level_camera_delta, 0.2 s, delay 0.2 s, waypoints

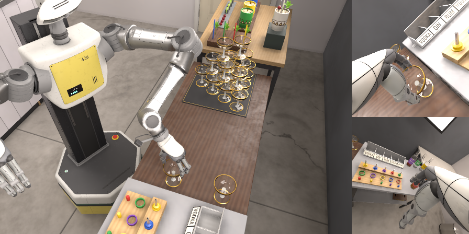R -444 642 411, 0 100 0, 72 0 -69, 104, tips 9 -10 133, 25 112 135, 7 113 135, -11 113 131. L -13 937 623, 0 100 0, -85 0 53, 79, tips 11 -4 134, 26 -99 136, 7 -100 136, -11 -44 67. Base. Camera 1043, 0 72 69, 100 0 0

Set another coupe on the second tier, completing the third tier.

R500500500500500500500 L533444556500500499486t500489500i499505501m500505500r500499495 B500500500
